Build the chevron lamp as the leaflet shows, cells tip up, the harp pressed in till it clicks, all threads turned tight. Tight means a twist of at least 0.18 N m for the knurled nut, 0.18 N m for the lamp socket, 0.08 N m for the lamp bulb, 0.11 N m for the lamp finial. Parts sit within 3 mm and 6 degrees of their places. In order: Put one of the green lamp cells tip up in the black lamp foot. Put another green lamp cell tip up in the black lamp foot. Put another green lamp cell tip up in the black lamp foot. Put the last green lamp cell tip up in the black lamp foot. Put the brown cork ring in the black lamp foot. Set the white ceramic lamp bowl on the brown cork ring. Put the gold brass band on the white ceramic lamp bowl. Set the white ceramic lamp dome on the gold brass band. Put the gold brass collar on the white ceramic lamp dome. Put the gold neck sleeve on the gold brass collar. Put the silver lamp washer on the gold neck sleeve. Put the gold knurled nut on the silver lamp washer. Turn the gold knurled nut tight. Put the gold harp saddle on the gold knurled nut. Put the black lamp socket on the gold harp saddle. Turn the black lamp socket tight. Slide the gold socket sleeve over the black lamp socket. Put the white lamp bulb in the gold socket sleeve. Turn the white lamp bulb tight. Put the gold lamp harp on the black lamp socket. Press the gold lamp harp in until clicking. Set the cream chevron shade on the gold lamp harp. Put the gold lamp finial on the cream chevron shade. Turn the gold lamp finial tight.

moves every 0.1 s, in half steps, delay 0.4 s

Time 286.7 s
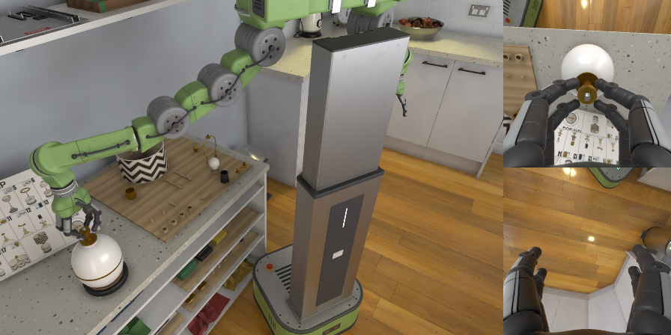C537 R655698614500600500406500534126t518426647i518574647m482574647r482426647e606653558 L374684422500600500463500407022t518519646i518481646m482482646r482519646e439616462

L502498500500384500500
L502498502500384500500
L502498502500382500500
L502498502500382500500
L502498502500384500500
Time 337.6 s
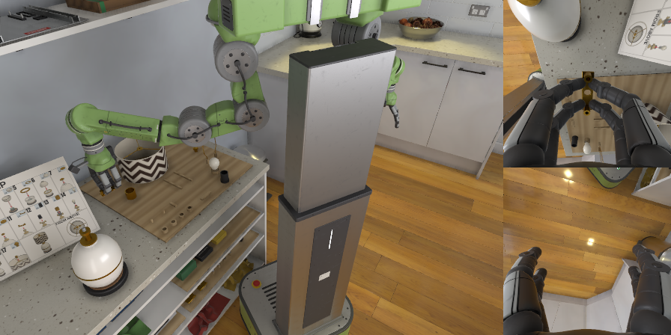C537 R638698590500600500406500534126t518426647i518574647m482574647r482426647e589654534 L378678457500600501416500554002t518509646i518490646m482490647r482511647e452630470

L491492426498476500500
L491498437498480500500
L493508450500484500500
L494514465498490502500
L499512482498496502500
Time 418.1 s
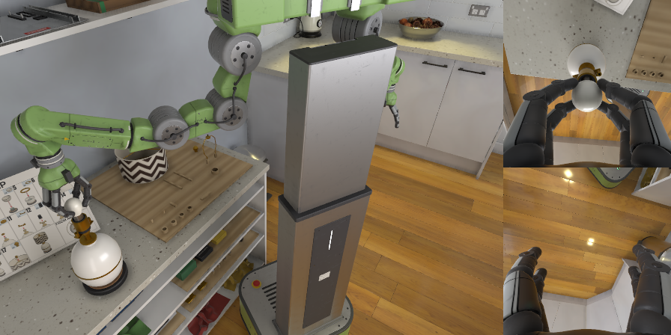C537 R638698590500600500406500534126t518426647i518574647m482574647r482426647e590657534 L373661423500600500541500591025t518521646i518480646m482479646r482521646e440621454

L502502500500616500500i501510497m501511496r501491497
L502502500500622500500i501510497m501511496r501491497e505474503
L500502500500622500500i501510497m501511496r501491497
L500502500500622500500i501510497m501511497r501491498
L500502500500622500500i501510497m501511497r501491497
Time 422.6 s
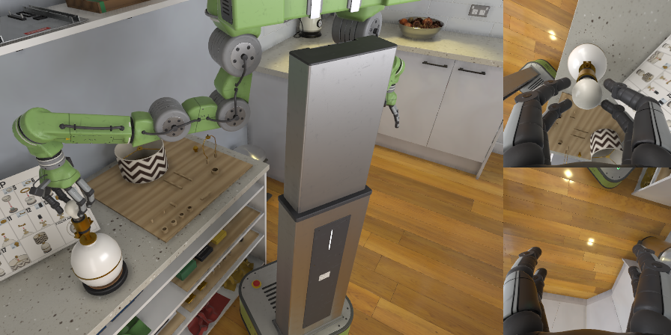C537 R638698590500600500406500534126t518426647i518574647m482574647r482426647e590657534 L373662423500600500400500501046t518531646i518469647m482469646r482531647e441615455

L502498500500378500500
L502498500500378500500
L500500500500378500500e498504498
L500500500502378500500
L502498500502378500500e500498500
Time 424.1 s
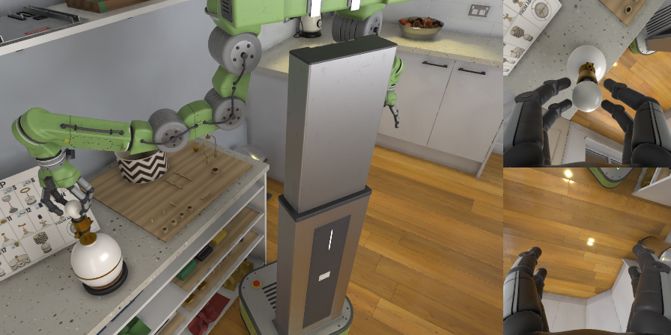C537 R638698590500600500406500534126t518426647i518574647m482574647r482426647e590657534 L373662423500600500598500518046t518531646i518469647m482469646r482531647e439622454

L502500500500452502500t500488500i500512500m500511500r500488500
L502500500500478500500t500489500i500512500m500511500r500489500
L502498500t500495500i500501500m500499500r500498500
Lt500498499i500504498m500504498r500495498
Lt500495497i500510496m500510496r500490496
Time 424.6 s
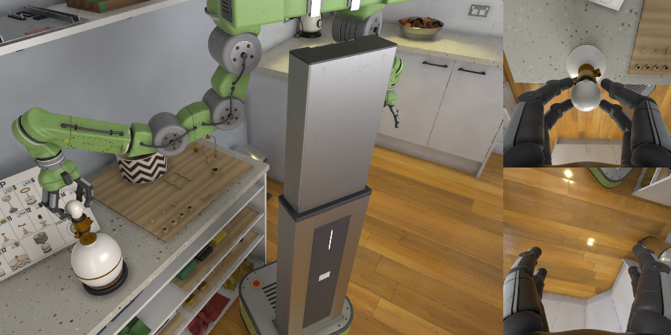C537 R638698590500600500406500534126t518426647i518574647m482574647r482426647e590657534 L373662423500600500552500585030t518522647i518476647m482475647r482523647e439625454

L502500500500514500500i500512496m500512496r500490496
L502498500500554500500m500511497e505484503
L502498500500594500500i500510497r500490497
L502498500500612502500t500494499i500511497m500511498r500489497
L502498500500614502500t500493498i500512496m500512497r500487496
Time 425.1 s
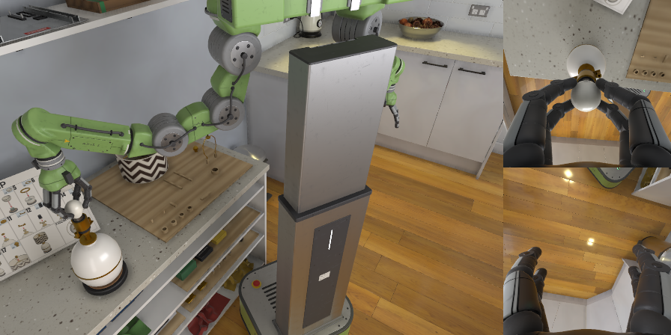C537 R638698590500600500406500534126t518426647i518574647m482574647r482426647e590657534 L373663423500600500552500585024t519519646i518478646m482476646r482521646e439625454

L502498500500612500500i500513496m500513497r500486496
L500498500498612500500t499493497m500513496
L500498500500614500500e507474503
L502498500500614500500
L500498500500614500500
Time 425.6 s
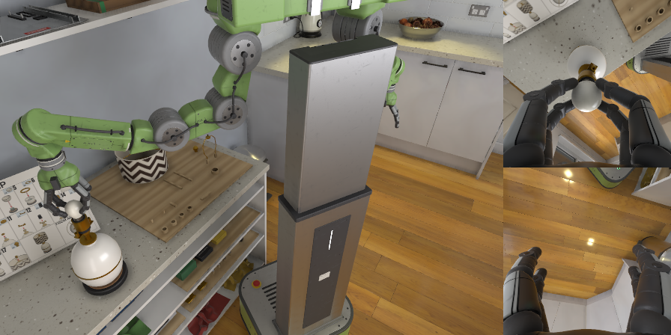C537 R638698590500600500406500534126t518426647i518574647m482574647r482426647e590656534 L373663423500600500600500508023t519519646i518479646m482477646r482521646e440620455

L500498500500612500500
L500498500500612500500
L500498500500614502500
L500498502500614502500
L500498502500612500500e502472502
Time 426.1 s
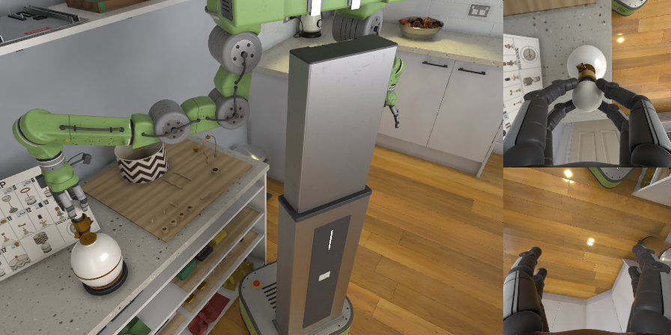C537 R638698590500600500406500534126t518426647i518574647m482574647r482426647e590656534 L373663423500600500558500418023t519519646i518480646m482478646r482522647e441615455

L498498502500614500500
L498498502500614500500e500490500
L500498502500614500500e498504498
L500498502500612500500
L501498504500612500500e498500500
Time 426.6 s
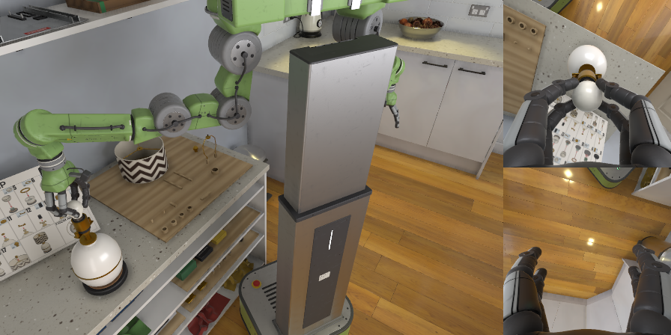C537 R638698589500600500406500534126t518426647i518574647m482574647r482426647e590656534 L373663422500600500460500408023t519519646i518480646m482478646r482522647e442609456

L501498504500614500500e498502500
L501498504500614500500e498502500
L501498504500614500500
L501498504500612500500e498498500
L503498504500614500500e498502500
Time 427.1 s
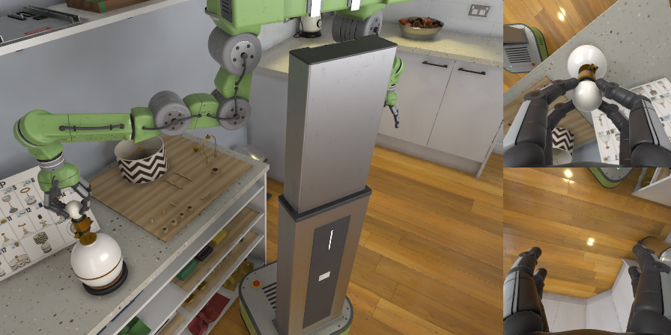C537 R638698589500600500406500534126t518426647i518574647m482574647r482426647e590657534 L373663422500600500401500488023t519519646i518480646m482478646r482521647e442610456

L503498504500614500500e498502500
L503498504500604500500t500495498i500508497m500508497r500491497e498502500
L503498504500576500500t500499500i500502500m500502500r500498500
L503498504500546500500t500501500i500499500m500499500r500501500
L502496502500522500500t500502500i500499500m500499500r500502500
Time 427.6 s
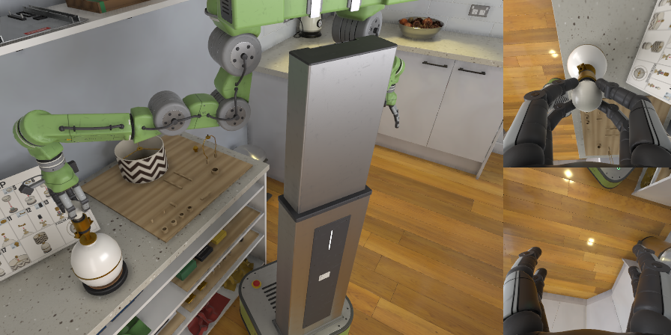C537 R638698589500600500406500534126t518426647i518574647m482574647r482426647e590657534 L373663422500600500439500579023t519519646i518480646m482478646r482521647e442609456

L502498502t500503500i500499500m500499500r500502500
Lt500503500i500499500m500499500r500503500
Lt499508501i500493500m500494500r500507500
Lt499508501i500491500m500491500r500507500
Li500491499m500493499
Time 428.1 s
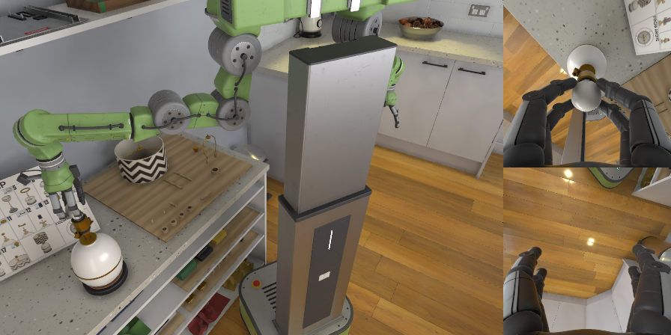C537 R638698590500600500406500534126t518426647i518574647m482574647r482426647e590657534 L373663423500600500474500597028t519521646i518477647m482475647r482523647e442609456

L502498500500488500500t500503500i500497500m500499500
L502498500500472500500
L502500500500442500500i500501500
L502500500500408500500
L502500498500388500500
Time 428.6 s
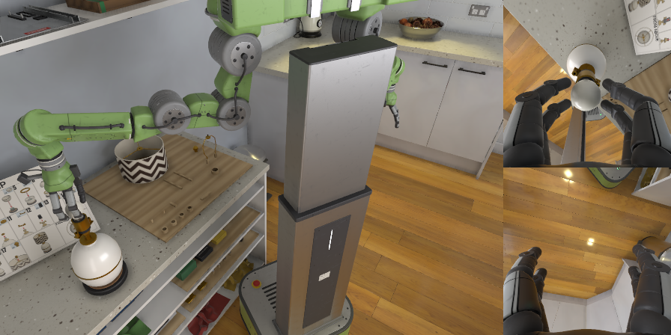C537 R638698590500600500406500534126t518426647i518574647m482574647r482426647e590657534 L373663423500600500471500596046t518530647i518468646m482467646r482531647e442609456

L502498498500382500500
L502498500500380500500
L502498500500380500500
L502500500500380500500
L500500500500380500500
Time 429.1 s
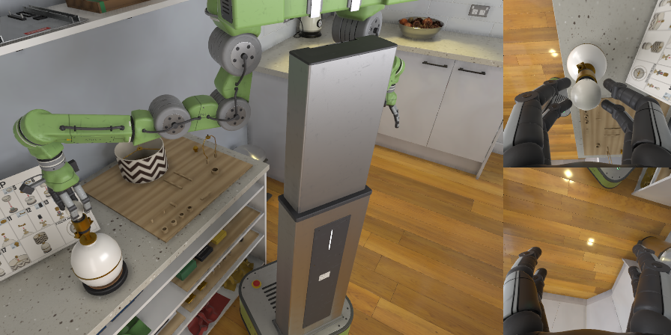C537 R638698590500600500406500534126t518426647i518574647m482574647r482426647e590657534 L373663423500600500411500546045t518530647i518469647m482469647r482531647e442614455

L500500500500380500500
L502498500500382500500
L502498500500382500500
L502498500500380500500
L502500500502380500500e495510497
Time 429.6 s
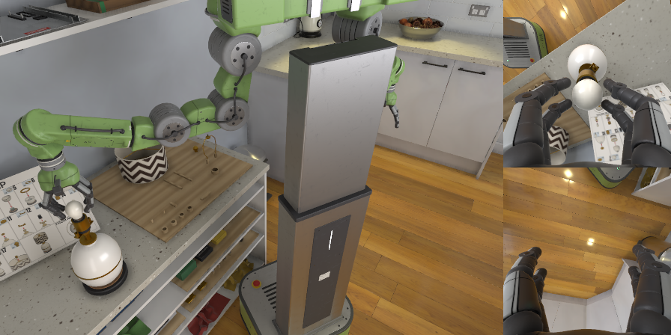C537 R638698590500600500406500534126t518426647i518574647m482574647r482426647e590657534 L373663423500600500419500442045t518530647i518469647m482469647r482531647e440619455

L502500500500382500500e500500498
L502500500500382500500
L502498500500380500500e500504500
L500498500500380500500e500498500
L500498500500380500500e500496500
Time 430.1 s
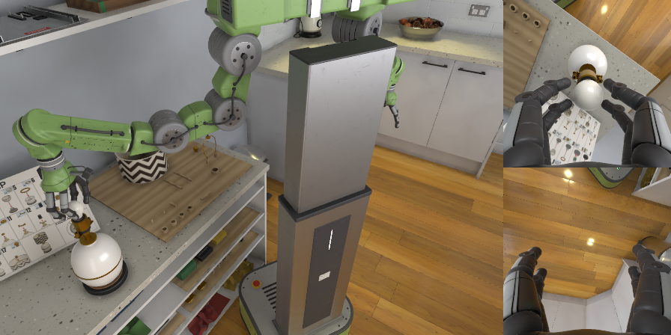C537 R638698590500600500406500534126t518426647i518574647m482574647r482426647e590657534 L373663423500600500513500401045t518531647i518469647m482469647r482531647e439623454

L502500500500380500500e502502500
L502500500500382500500e502502500
L502500500500380500500e502500500
L502498500500380500500e502500500
L502498500500380500500e502500500
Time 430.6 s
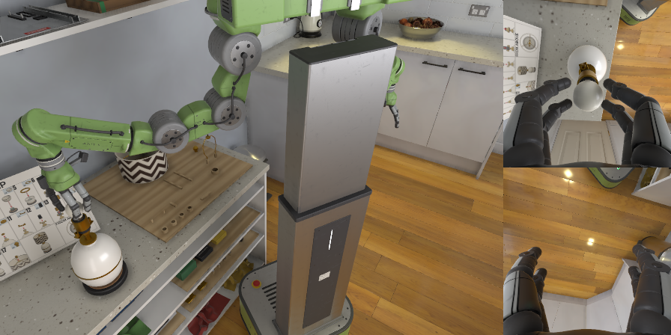C537 R638698590500600500406500534126t518426647i518574647m482574647r482426647e590657534 L373663423500600500594500466045t518531647i518469647m482469647r482531647e439623454

L502498498500382500500t500499500m500501500r500499500
L502500498500402500500t500494500i500506500m500506500r500493500
L502500500500432502500t500488500i500512500m500512500r500488500
L500498500500464502500t500488500i500512500m500512500r500487500
L502498500500486500500t500499499i500502499m500502499r500497499
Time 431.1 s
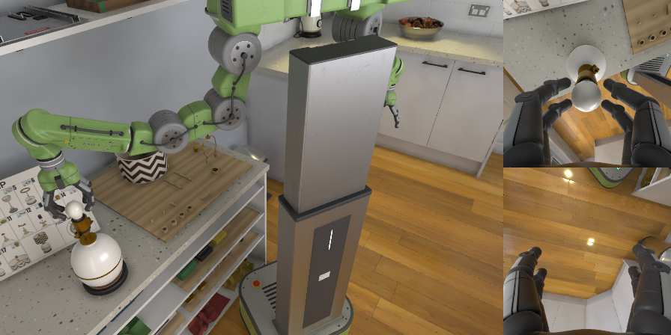C537 R638698590500600500406500534126t518426647i518574647m482574647r482426647e590657534 L373663423501600500574500567045t518530647i518469647m482469647r482531647e439624454

Lt500497498i500505498m500506498r500494497
Lt500493497i500510496m500511496r500489495
Lt500491497i500513496m500513495r500487495
L502496500500530500500m500512496r500488496
L502496500500574500500t500493498e505482503
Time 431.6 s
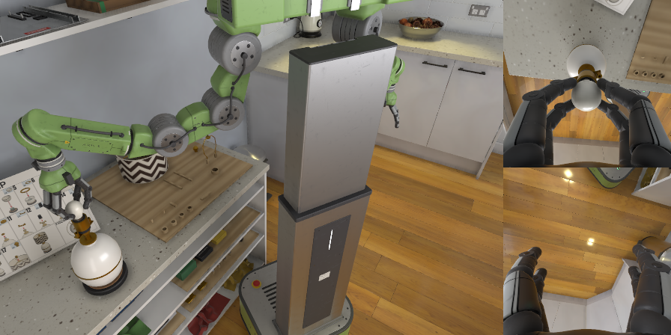C537 R638698590500600500406500534126t518426647i518574647m482574647r482426647e590657534 L373663423500600500548500588028t519521646i518477646m482477646r482522647e439626454

L502496500500604502500
L502496500500614502500i500511497
L500496500500614500500
L500496500498614500500
L500496500500614500500e507476505
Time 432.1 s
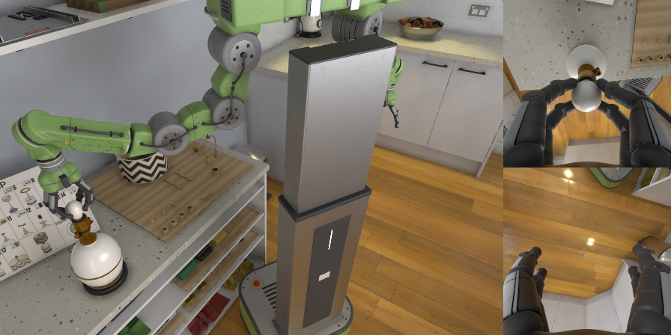C537 R638698590500600500406500534126t518426647i518574647m482574647r482426647e590656534 L373664423500600500581500558025t519520646i518479646m482479646r482521646e439623454

L500496502500614500500
L500496502500614500500
L500496502500614502500
L500496502500614502500
L500496502500614500500e504474501
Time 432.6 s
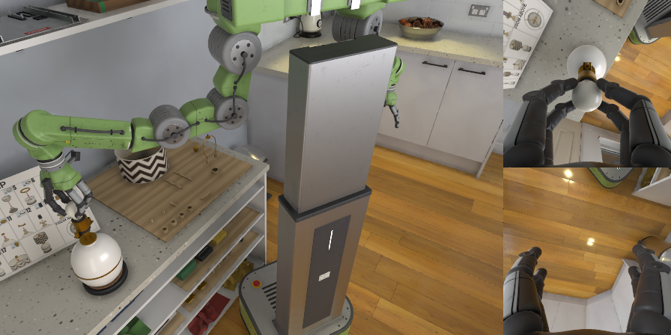C537 R638698590500600500406500534126t518426647i518574647m482574647r482426647e590656534 L373664423500600500591500460025t519520646i518479646m482479646r482521646e441618455

L500496502500614500500
L500496502500614500500
L500496502500614500500
L500496502500614500500
L501496504500614502500
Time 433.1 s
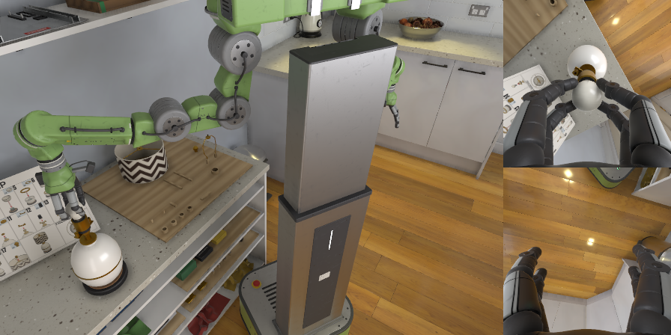C537 R638698589500600500406500534126t518426647i518574647m482574647r482426647e590656534 L373664423500600500512500401025t519520646i518479646m482480646r482521646e442613455

L501496504500614502500e502502502
L501496504500614500500
L501496504500614500500e498502500
L501496504500614500500e500504500
L503496504500614500500
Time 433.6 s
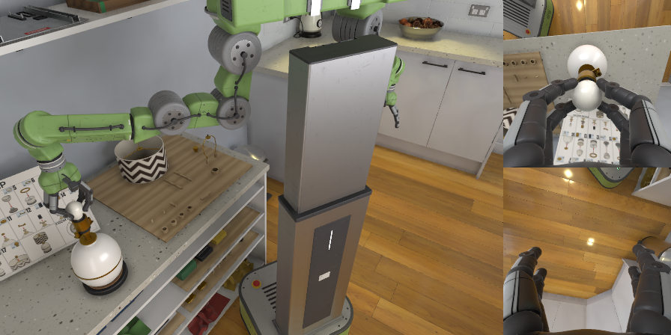C537 R638698589500600500406500534126t518426647i518574647m482574647r482426647e590656534 L373664422500600500420500439025t519520646i518479646m482480646r482521646e442610456

L503496504500614500500e500500500
L503496504502614500500
Re500500500 L503496504502614500500e500502498
L502496502500614500500m501510497r501488496
L502496502500594500500t500497499i500505499m500505499r500494499e500500500
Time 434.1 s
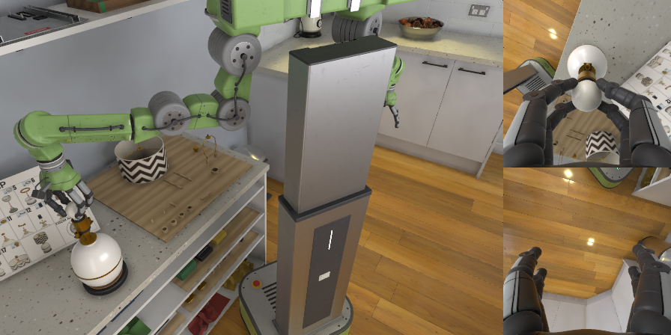C537 R638698589500600500406500534126t518426647i518574647m482574647r482426647e590657534 L373664422500600499407500538025t519520646i518479646m482479646r482521646e442610456

L502496502500564500500t500501500i500500501m500501500r500500501
L502496502500536500500i500499500m500499500r500501500
Lt500502500i500499499m500499499r500502499
Lt500502500i500498499m500498499r500502499
Lt500504500i500498500m500497500r500503500
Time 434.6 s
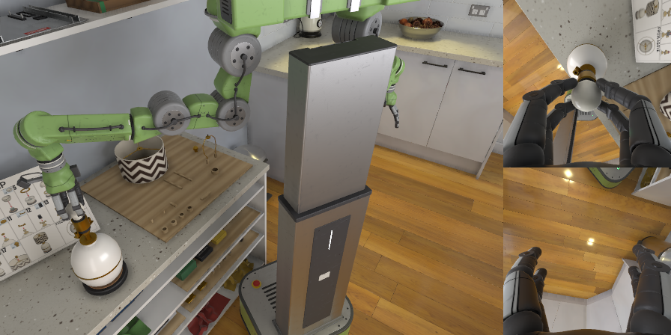C537 R638698590500600500406500534126t518426647i518574647m482574647r482426647e590657534 L373664423500600500470500595026t519520646i518478647m482478646r482522647e442610456

Lt500508500i500492500m500492500r500507500
Lt499507500i500491500
L502500500500498500500t499505500i500495500m500495500r500505500
L502500500500484500500i500499500
L502500500500464500500
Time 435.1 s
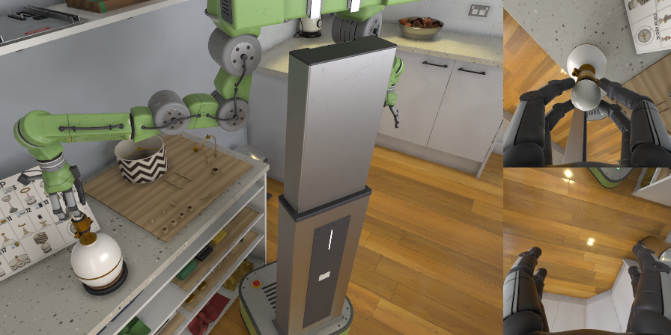C537 R638698590500600500406500534126t518426647i518574647m482574647r482426647e590657534 L373664423500600500476500597036t519526646i518474647m482474646r482526646e442609456

L502500500500432500500
L502498500500404502500
L502500498500390500500
L502500500500386500500
L502498500500386500500
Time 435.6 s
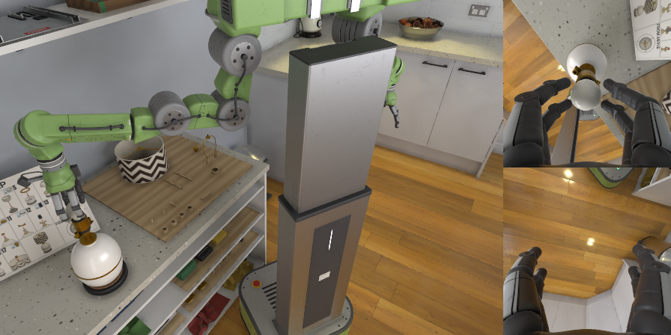C537 R638698590500600500406500534126t518426647i518574647m482574647r482426647e590657534 L373664423500600500451500587046t518531646i518469646m482469646r482530646e442611456

L500498500500384500500
L500498500500384500500
L502500500500386500500
L502500500500386500500
L502500500500386500500
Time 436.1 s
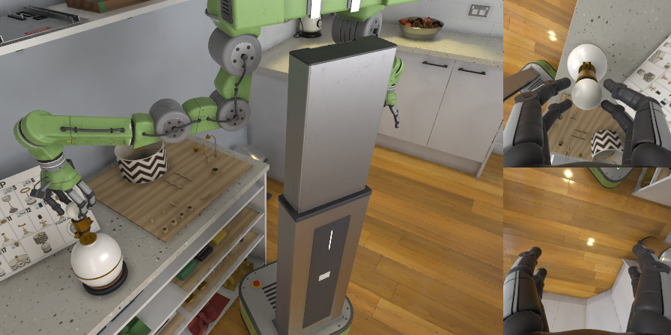C537 R638698590500600500406500534126t518426647i518574647m482574647r482426647e590657534 L373664423500600500400500503046t518531646i518469646m482469646r482530646e441616455

L502498500500386500500
L502498500500386500500
L500498498500386500500
L500500500500386500500e498504498
L502498500500384500500
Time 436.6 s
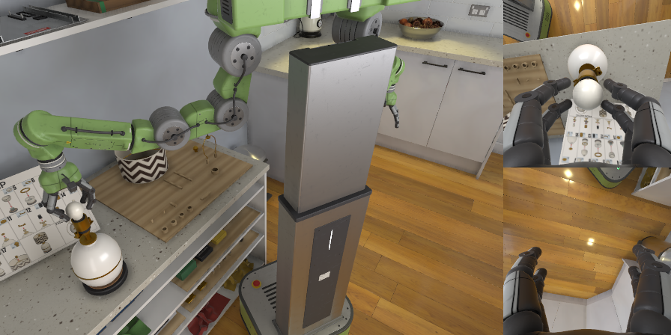C537 R638698590500600500406500534126t518426647i518574647m482574647r482426647e590657534 L373664423500600500447500415046t518531646i518469646m482469646r482530646e440622455

L502500500502388500500t500499500i500502500m500501500r500499500e500502500
L502500500500414500500t500493500i500508500m500507500r500493500
L502498500500444500500t500489500i500512500m500511500r500489500
L502500500500472500500t500489500i500512500m500511500r500489500
Lt500499500i500501500m500501500r500499500e502496500
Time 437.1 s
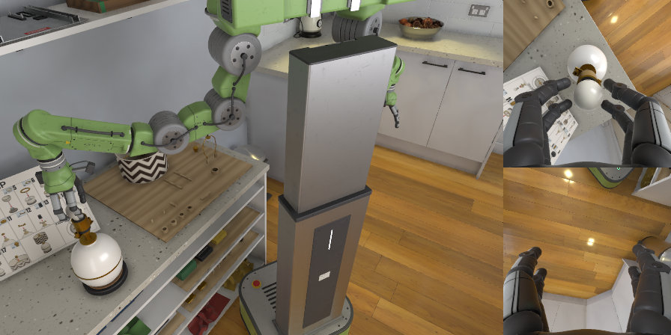C537 R638698590500600500406500534126t518426647i518574647m482574647r482426647e590657534 L373664423500600500546500411045t518530646i518469646m482469646r482530646e439624454

Lt500499498i500503498m500503498r500496498
Lt500496498i500507497m500507497r500492497
L500498500500504500500i500506497m500506498r500492497
L500498500500538502500i500505498r500493498
L502498502500578502500
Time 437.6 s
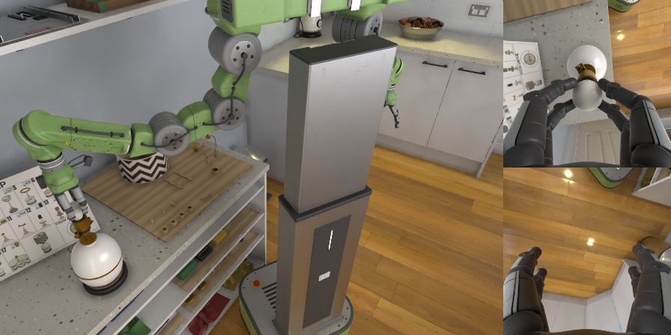C537 R638698590500600500406500534126t518426647i518574647m482574647r482426647e590656534 L373664423500600500568500426029t518523646i518478646m482477646r482524646e439624454

L502498502500602500500i500506499m500506499r500492498
L500498500500606500500t500495498i500507498m500507498r500490497
L500498502500606500500t500494498i500509498m500508498r500489497
L500498502500606500500i500509497
L500498502500606500500
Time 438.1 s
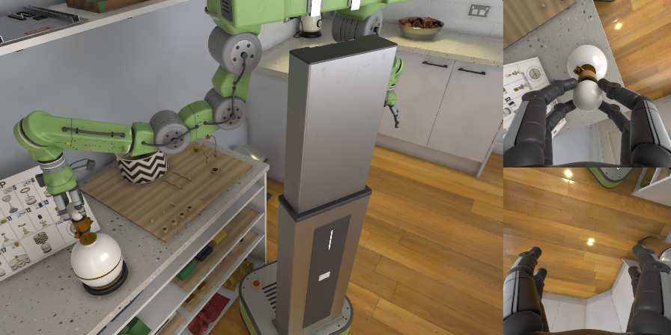C537 R638698590500600500406500534126t518426647i518574647m482574647r482426647e590656534 L373664423500600500528500404027t519522646i518479645m482478645r482523646e440623455

L500498502500606502500
L500498502500606502500
L500498502500604500500e505474503
L500496502500588500500
L500496502500570500500
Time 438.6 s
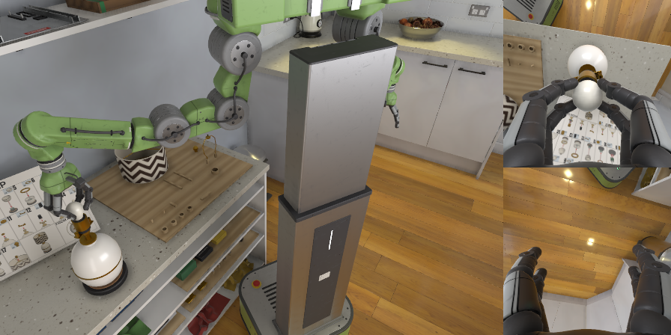C537 R638698589500600500406500534126t518426647i518574647m482574647r482426647e590656534 L373664423500600500437500423026t519521646i518479646m482479645r482522646e441618455

L500496502500560502500
L500496502500558502500
L500496502498558500500
L502498502500496500500
hold
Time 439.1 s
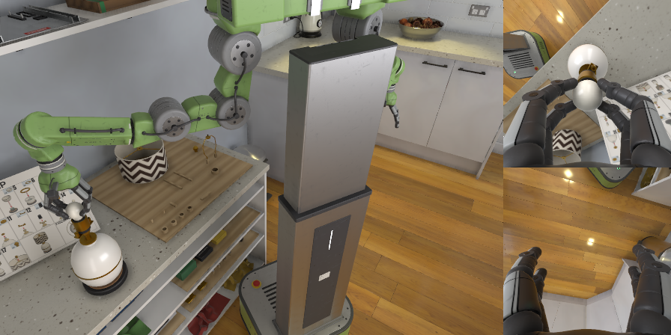C537 R638698589500600500406500534126t518426647i518574647m482574647r482426647e590656534 L373665423500600500401500486026t519521646i518479646m482479645r482522646e442614455

hold
hold
hold
L501492504500510500500
L501490504498520500500i501509498m501508497r501491497
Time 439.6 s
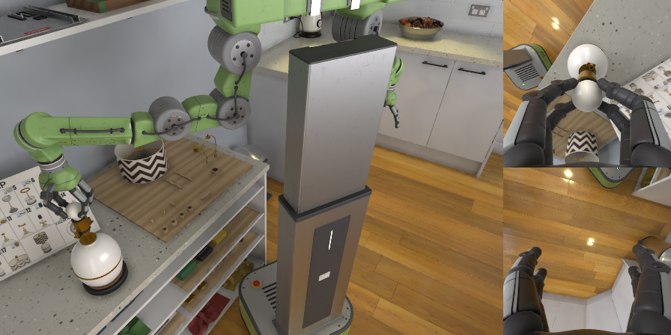C537 R638698589500600500406500534126t518426647i518574647m482574647r482426647e590656534 L373665423500600501400500495025t519521645i518479645m482479646r482521646e442613455

L501490504498522502500
L501490504500520502500
L503490504500516500500i501511496m501508497r501490496
L502492502500510500500i501512496m501507498r501491497
L500492502
Lt499495498i501512496m501507498r501492497
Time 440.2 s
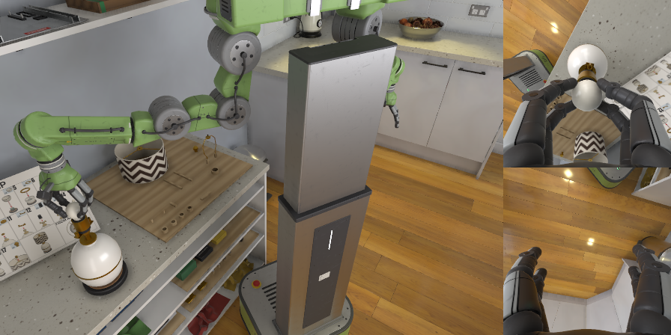C537 R638698589500600500406500534126t518426647i518574647m482574647r482426647e590656534 L373664423500600500400500508027t519521645i518478646m482479645r482521646e442613456

Li501512496m501507498r501492498
Li501512496m501507498r501492498
R502496502 L502498502i501512496m501507498r501492498
Li501512496m501507498r501492497
L502496502500500500500i501512496m501507498r501492497
Li502512496m502506498r502492497
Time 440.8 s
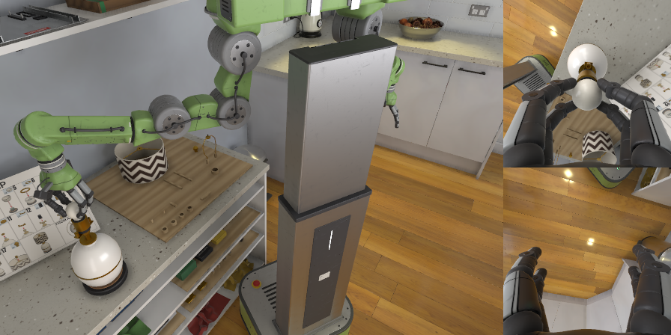C537 R638698589500600500406500534126t518426647i518574647m482574647r482426647e590656534 L373664423500600500401500513027t519521645i518478646m482480646r482521646e442612456

R502496500 L502498500i502512496m502506497r502491497
Li502512496m502506497r502492497
L502498502i502512496m502506497r502492497
Li502511496m502506498r502492497
Li502511497m502506499r502492498
Lt499498499i501505498m501503499r501496499
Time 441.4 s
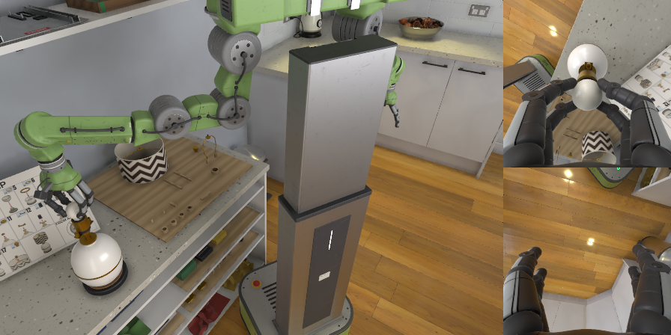C537 R638697589500600500406500534126t518426647i518574647m482574647r482426647e590656534 L373665423500600500401500513027t519521645i518478646m482480645r482521645e442613456

Lt500501500i500500501m500500499r500500501
Li500499500m500499500r500501500
Lt500501500i500499500m500498500r500502500
Lt500502500i500498499m500498500r500502499
Lt500503500i500497500m500497500r500503500
Lt500508501i500492500m500492501r500507501
Li500493500m500492501r500507501
Lt499505501r500506501
hold
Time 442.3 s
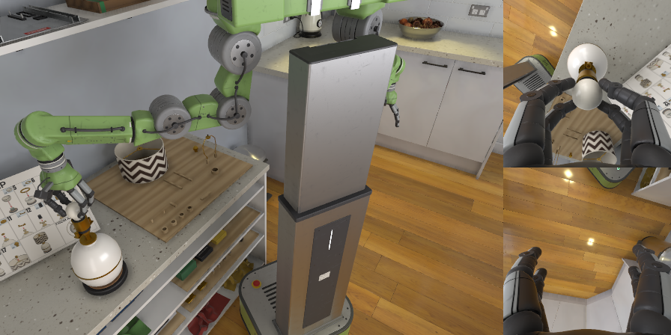C537 R638697590500600500406500534126t518426647i518574647m482574647r482426647e590656534 L373664423500600500401500513034t519524645i518474646m482477645r482524645e442612456

Lm500498500
Lt500501500
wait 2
L502492500
L500466500500502500500
L500444502
